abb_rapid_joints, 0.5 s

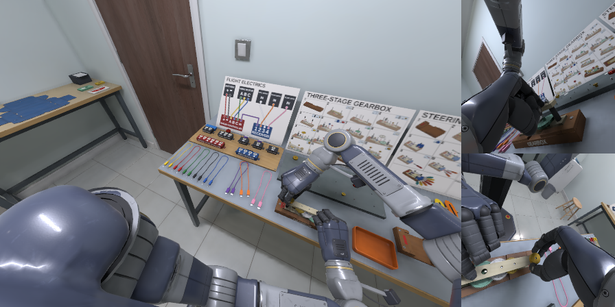R joints 21 75 -77 70 109 -97 -88, 442 -40 81, 0 0 -100, -75 66 0, 18, tips 14 30 124, 24 63 125, 7 63 125, -10 41 58, -21 40 52. L joints -73 31 -1 60 -94 -93 90, 432 -150 71, 80 27 -54, -51 -18 -84, 0, tips 21 -44 80, 17 -48 124, 6 -43 74, -10 -40 66, -22 -38 60. Torso joints 509. Base. Camera 106 34 573, 64 31 -70, 43 -90 0
T_ROB_R: MoveAbsJ [20.6,75.4,-77.2,69.8,108.7,-96.7,-87.8], vmax, fine, tool0;
T_ROB_R: g_MoveTo 17.6;
T_ROB_R: Set_thumb [14.3,30.1,124.5];
T_ROB_R: Set_index [23.5,63.0,125.3];
T_ROB_R: Set_middle [6.7,62.5,124.8];
T_ROB_R: Set_ring [-9.7,41.2,57.7];
T_ROB_R: Set_little [-21.2,39.5,52.4];
T_ROB_L: MoveAbsJ [-73.2,31.1,-0.9,59.7,-94.2,-92.7,89.6], vmax, fine, tool0;
T_ROB_L: g_MoveTo 0.0;
T_ROB_L: Set_thumb [20.8,-43.7,80.3];
T_ROB_L: Set_index [17.1,-47.7,124.4];
T_ROB_L: Set_middle [6.3,-43.1,74.2];
T_ROB_L: Set_ring [-9.9,-40.4,66.2];
T_ROB_L: Set_little [-22.3,-38.3,60.1];
Set_torso [508.9];
Set_base [0.0,0.0,0.0];

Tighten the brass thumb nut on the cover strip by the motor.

T_ROB_R: MoveAbsJ [38.6,71.6,-81.6,96.1,90.8,-68.2,-32.0], vmax, fine, tool0;
T_ROB_R: g_MoveTo 3.0;
T_ROB_R: Set_thumb [15.8,42.3,120.7];
T_ROB_R: Set_index [22.7,58.2,123.8];
T_ROB_R: Set_middle [6.4,58.1,123.1];
T_ROB_R: Set_ring [-9.8,42.0,56.6];
T_ROB_R: Set_little [-20.9,40.0,51.5];
T_ROB_L: MoveAbsJ [-73.0,30.8,-0.8,59.2,-93.7,-92.6,90.0], vmax, fine, tool0;
T_ROB_L: Set_thumb [21.4,-44.4,80.9];
T_ROB_L: Set_index [20.3,-34.5,118.2];
T_ROB_L: Set_middle [6.1,-42.8,74.8];
T_ROB_L: Set_ring [-9.9,-40.6,66.1];
T_ROB_L: Set_little [-22.4,-38.6,60.6];
Set_base [0.0,0.1,0.0];
